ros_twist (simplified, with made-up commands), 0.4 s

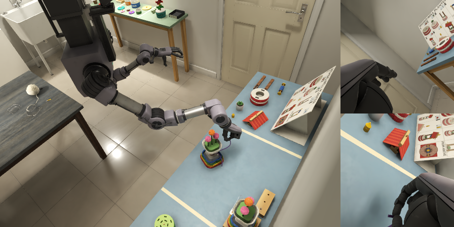R 637 -365 98, -14 -32 -94, 92 30 -24, 0, tips 16 39 109, 21 51 110, 5 45 64, -12 42 57, -28 40 52. L 450 307 220, 49 12 -87, -87 12 -47, 96, tips 15 22 118, 27 -115 120, 5 -117 119, -17 -116 115, -42 -112 96. Base. Camera 330 -1066 1151, 1 68 -73, 98 -15 -13

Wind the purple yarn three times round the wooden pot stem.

right_twist: {linear: {x: -0.169, y: 0.134, z: -0.004}, angular: {x: -0.31, y: -0.25, z: 0.60}}
right_gripper: {position: 0.000}
right_thumb: {thumb_x: 0.000, thumb_y: 0.000, thumb_z: 0.000}
right_index: {index_x: 0.000, index_y: 0.000, index_z: 0.000}
right_middle: {middle_x: 0.000, middle_y: 0.000, middle_z: 0.000}
right_ring: {ring_x: 0.000, ring_y: 0.000, ring_z: 0.000}
right_little: {little_x: 0.000, little_y: 0.000, little_z: 0.000}
left_twist: {linear: {x: 0.000, y: 0.000, z: 0.000}, angular: {x: 0.00, y: 0.00, z: 0.00}}
left_gripper: {position: 0.096}
left_thumb: {thumb_x: 0.000, thumb_y: 0.000, thumb_z: 0.000}
left_index: {index_x: 0.000, index_y: 0.000, index_z: 0.000}
left_middle: {middle_x: 0.000, middle_y: 0.000, middle_z: 0.000}
left_ring: {ring_x: 0.000, ring_y: 0.000, ring_z: 0.000}
left_little: {little_x: 0.000, little_y: 0.000, little_z: 0.000}
cmd_vel: {linear: {x: 0.000, y: 0.000}, angular: {z: 0.000}}
